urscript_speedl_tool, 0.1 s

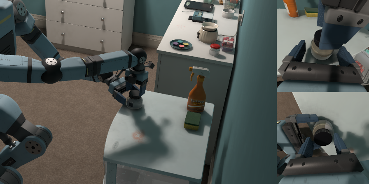R 63 975 1594, 1 100 0, 86 -1 -51, 61. L 43 1022 1610, 74 25 -63, -65 0 -76, 94. Camera 1856, 4 53 85, 100 -8 0

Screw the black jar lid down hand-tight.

speedl(in_tool([-0.010, -0.004, -0.132, -0.19, 0.22, -0.28]), a=5) # right
rq_move(89) # right
speedl(in_tool([0.012, 0.003, -0.197, 0.00, -0.33, -0.01]), a=5) # left
rq_move(0) # left
